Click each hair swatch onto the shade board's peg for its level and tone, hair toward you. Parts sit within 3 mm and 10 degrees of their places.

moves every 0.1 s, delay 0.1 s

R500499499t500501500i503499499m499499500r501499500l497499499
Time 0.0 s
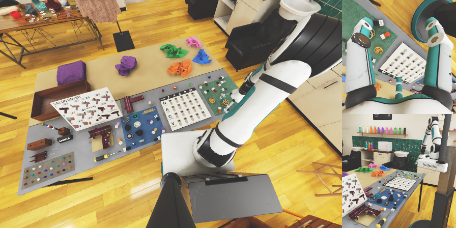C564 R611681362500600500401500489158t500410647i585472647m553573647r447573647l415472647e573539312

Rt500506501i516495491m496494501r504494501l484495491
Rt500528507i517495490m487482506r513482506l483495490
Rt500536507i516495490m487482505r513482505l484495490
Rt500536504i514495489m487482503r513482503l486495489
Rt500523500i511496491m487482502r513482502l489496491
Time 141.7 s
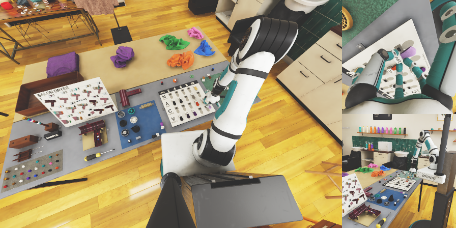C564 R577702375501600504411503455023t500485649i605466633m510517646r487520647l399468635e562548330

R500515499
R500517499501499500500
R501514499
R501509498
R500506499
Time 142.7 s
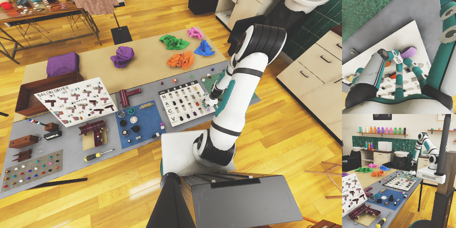C564 R577712375501600504411503454023t500485649i605466633m510517646r487520647l399468635e565555337

R500516499i506498496l494498497
R500516500
R500513500i506498496l494498497
R500508500l494498496
R500501500l495498497
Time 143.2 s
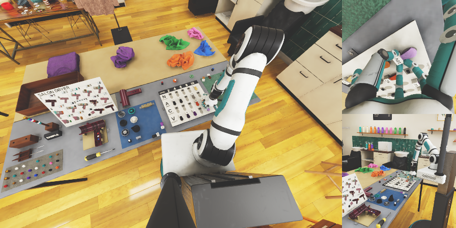C564 R577713376501600505411504454022t500485648i609464631m509518644r488520646l394466633e565556339

R500498500
R500497499
R500497499
hold
hold
Rt500497497m505507499r496506500
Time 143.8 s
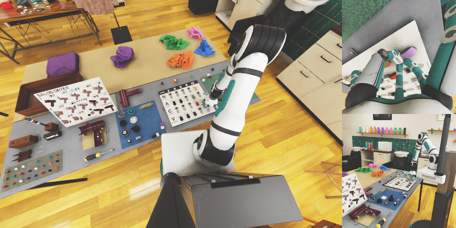C564 R577713375501600504411503454023t500485649i611464630m509517645r488520646l388464630e564555337

Rt500488498r494508500
Rt500488498m505507499r495507499
R500498499t500488497m506509500r496505500
Rt500488499m504503501r500499500
Rt500494501m502500503r501497501
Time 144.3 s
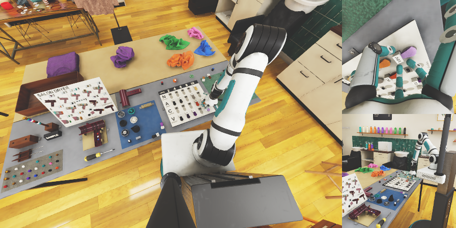C564 R577712375501600505411503454045t500472645i611464630m516526644r482527646l388464630e564555336

Rt500498502m500497503
Rt500502501m499497501r501497500
hold
Rt500502500r500499500
Rm500499500
hold
R500498499
R500492499
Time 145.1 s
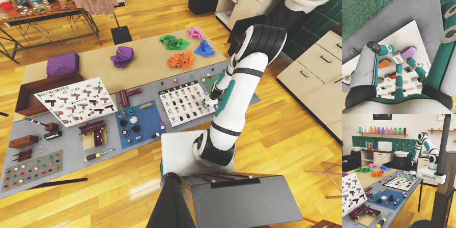C564 R577712375501600504411503454042t500470647i611464630m516523646r483523647l388464630e564555336

R500484499
R500475499
R500469499
R500472499
R501480500
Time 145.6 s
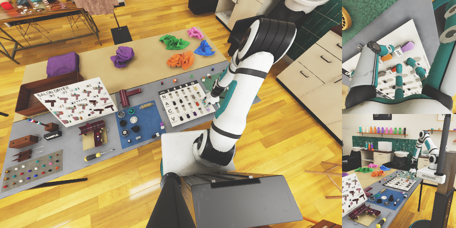C564 R577704375501600505411503454042t500470647i611464630m516523646r483523647l388464630e562548330

R501490499
R500497499
hold
hold
hold
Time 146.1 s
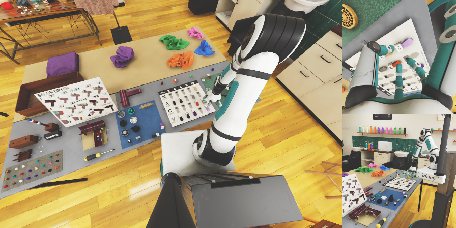C564 R577697375501600504411503454042t500470647i611464630m516523646r483523647l388464630e561545327

B501495502
B502486505
B504476509
B506467513
B508458516
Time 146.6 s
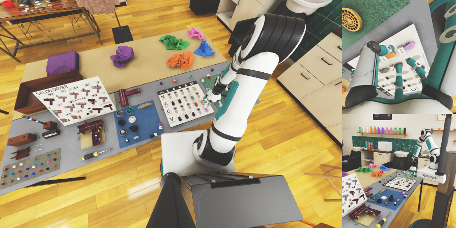C564 R578697375501600505411503454042t500470647i611464630m516523646r483523647l388464630e561544326

B510450519
B511444522
B512440524
B512437525
B513434526
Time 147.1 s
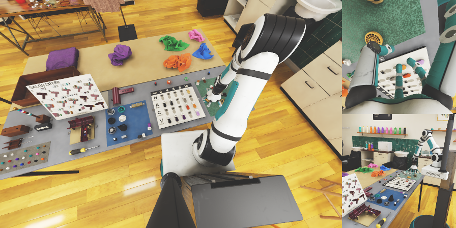C564 R577697375501600505411503454042t500470647i611464630m516523646r483523647l388464630e559545326

B513433526
B513433526
B513436525
B512439524
B511445522
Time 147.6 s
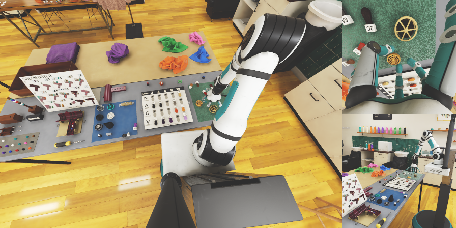C564 R577697375501600504411503454042t500470647i611464630m516523646r483523647l388464630e558545326

B509451519
B508458516
B506466513
B504475510
B502485506
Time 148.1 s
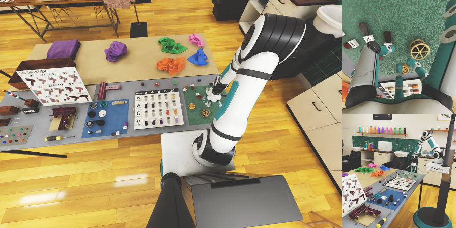C564 R577697375501600504411503454042t500470647i611464630m516523646r483523647l388464630e559545326

hold
hold
hold
hold
hold
